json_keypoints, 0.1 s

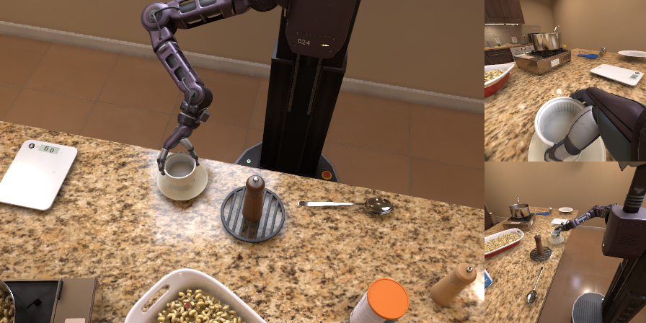R 501 -304 81, 57 36 -74, 51 -86 -3, 81, tips 11 -4 104, 18 92 101, 3 89 105, -11 87 103, -24 89 85. Camera 1196 -33 1168, -57 -8 -82, -19 98 4
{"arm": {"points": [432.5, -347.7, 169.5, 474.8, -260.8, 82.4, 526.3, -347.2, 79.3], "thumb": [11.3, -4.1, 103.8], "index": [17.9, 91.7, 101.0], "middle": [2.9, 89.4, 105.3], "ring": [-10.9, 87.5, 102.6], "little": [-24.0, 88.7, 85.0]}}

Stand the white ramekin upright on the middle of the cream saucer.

{"arm": {"points": [429.8, -347.3, 154.5, 475.5, -266.2, 67.1, 520.1, -340.9, 64.4], "thumb": [11.8, 26.8, 104.0], "index": [17.0, 77.2, 104.6], "middle": [3.3, 73.1, 105.9], "ring": [-10.8, 83.4, 104.0], "little": [-23.9, 88.7, 84.9]}}
